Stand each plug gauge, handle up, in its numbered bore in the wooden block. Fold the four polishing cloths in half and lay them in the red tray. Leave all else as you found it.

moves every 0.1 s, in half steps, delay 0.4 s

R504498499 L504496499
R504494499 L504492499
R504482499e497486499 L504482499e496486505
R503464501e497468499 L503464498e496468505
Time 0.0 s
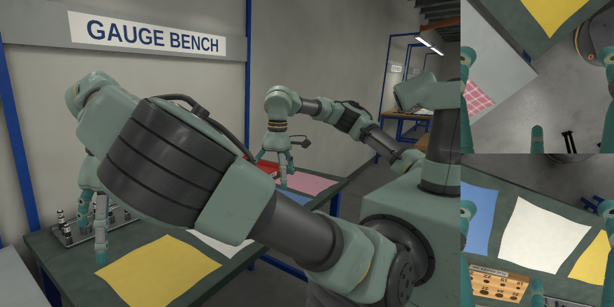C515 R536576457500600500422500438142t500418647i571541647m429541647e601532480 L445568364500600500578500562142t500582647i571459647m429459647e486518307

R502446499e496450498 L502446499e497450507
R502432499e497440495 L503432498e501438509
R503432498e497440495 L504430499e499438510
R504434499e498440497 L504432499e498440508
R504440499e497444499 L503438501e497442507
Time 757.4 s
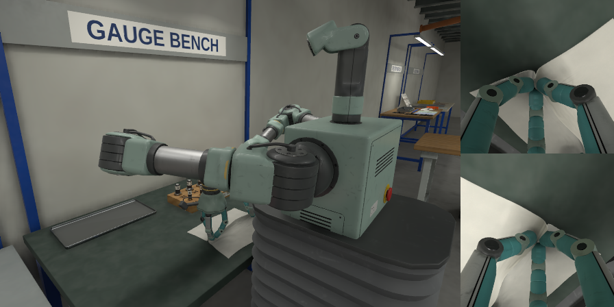C515 R521622484500600500572499431004t500490647i508507647m492507647e564539532 L485622447500600501428500569004t500508646i509493647m492493647e440541397

R501462497 L502462499
R501462497 L503462498
R503460498 L501462497
R503460498e505468497 L502462496
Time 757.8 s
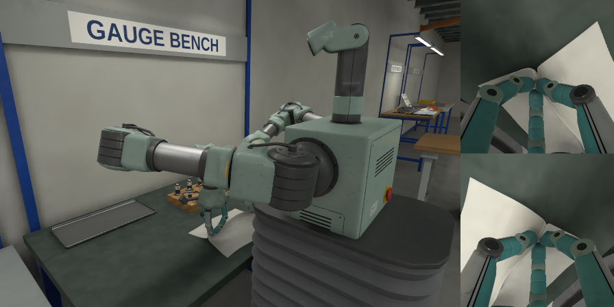C515 R521617484500600500572500431004t500490647i508507647m492507647e565536533 L485617446500600501428499569004t500508646i509493647m491493647e440538397

R502462499 L502460499
R502462499 L502462499
R502464499 L502464499
R502466499 L502466499
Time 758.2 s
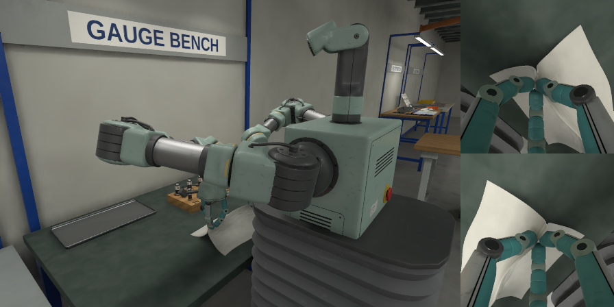C515 R520612484500600500572500431004t500490647i508507647m492507647e566532532 L485612446500600501428499569004t500508646i510493647m491493647e440534396

R501468497 L502468499
R502472499 L502470499
R502472499 L502472499
R502472499 L502474496
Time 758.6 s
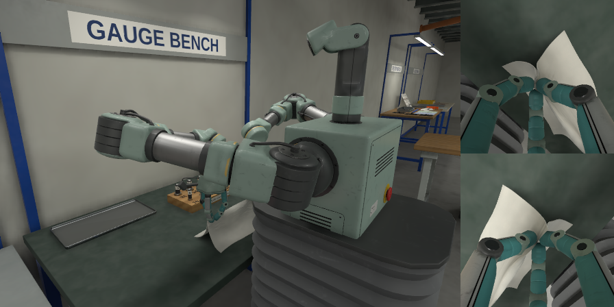C515 R521606484500600500572500431004t500491646i508507647m492507647e567527532 L485606446500600501428499569004t500508646i510493647m491493647e440530395

R501472497 L502474499e506476498
R501474497 L502474499e505476497
R502474499 L502474499e503482498
R502474499 L503472498e502486496
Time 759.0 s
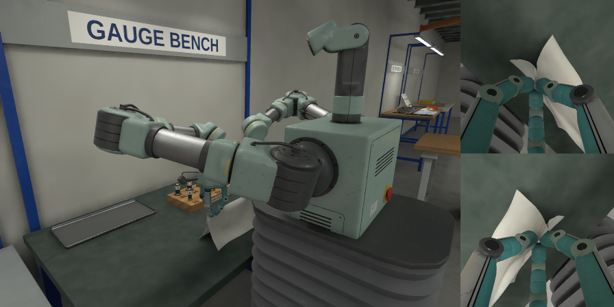C515 R521601484500600500572500431005t500491646i508507647m491507647e568524532 L485601446500600501428499569004t500508646i510493647m491493647e440527394

R500474500 L503472498
R499474498500498500500 L503474498
R500474500 L502476499500498500500
R498474501500496500500 L502476499
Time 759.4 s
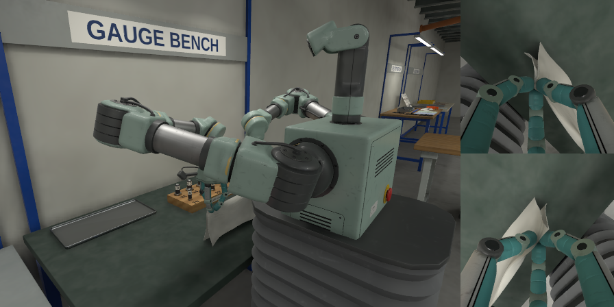C515 R521597484500600500572500431005t500491646i508507647m491507647e569522531 L485597447500600501428499569004t500507646i510493647m491493647e441523394

R498476501 L502476496500496500500
R498476501 L503474498
R498476501502498499500 L503474498
R497474499500496500500 L503474498500498500500
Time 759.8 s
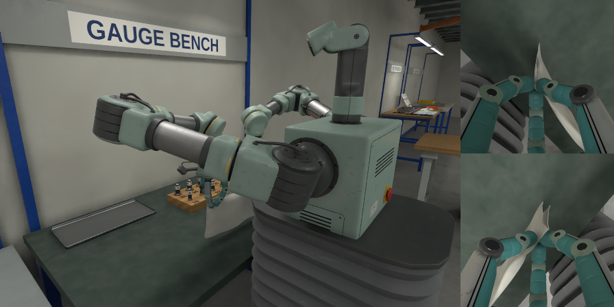C515 R520594484500600500572500431005t500491646i508507647m491507647e570519531 L485594446500600501428499569004t500507646i510493647m491493647e442521393

R499476498 L503476498500498500500
R499478498 L502480499
R500486500500498500500 L502486499500498500500
hold
